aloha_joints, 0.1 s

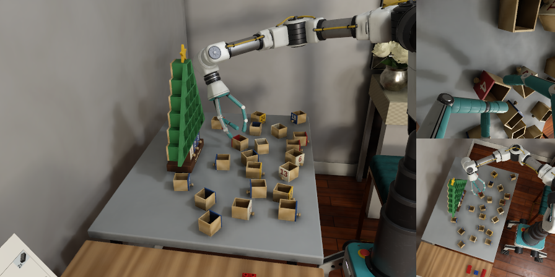R joints 81 39 -85 73 111 -92 -104, 585 -205 48, -37 34 -87, -64 59 50, 57, tips 0 30 179, 33 19 200, -33 19 200. Torso joints 327. Camera 515 976 653, 12 -88 -47, -99 -12 -5
[1.419, 0.686, -1.489, 1.283, 1.934, -1.606, -1.816, 0.33, 0.000, 0.030, 0.179, 0.033, 0.019, 0.200, -0.033, 0.019, 0.200, 0.327]

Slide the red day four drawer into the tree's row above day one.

[1.390, 0.673, -1.490, 1.263, 1.914, -1.584, -1.837, 0.33, 0.000, 0.029, 0.180, 0.033, 0.019, 0.200, -0.033, 0.019, 0.200, 0.327]
